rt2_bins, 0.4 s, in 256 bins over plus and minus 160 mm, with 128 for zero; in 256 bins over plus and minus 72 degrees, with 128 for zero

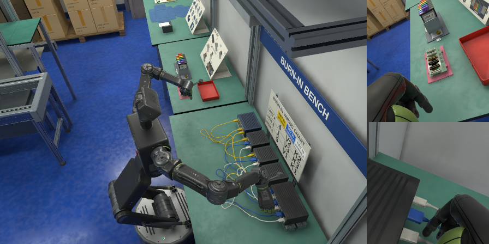R 497 -546 76, 24 -8 -97, -33 -95 0, 8, tips 16 29 125, 16 61 125, 6 43 75, -10 41 66, -21 39 60. L 427 404 171, 17 1 -99, 1 -100 0, 9, tips 15 -30 124, 15 -64 125, 6 -43 74, -10 -41 66, -21 -39 60. Base. Camera -103 -1103 1498, 21 68 -70, 93 -37 -8

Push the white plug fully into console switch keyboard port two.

0 117 129 158 129 128 130 240 127 130 128 128 128 128 128 128 128 128 128 128 128 128 128 128 128 128 128 128 128 232 128 128 128 128 128 128 128 128 128 128 128 128 128 128 128 128 128 128
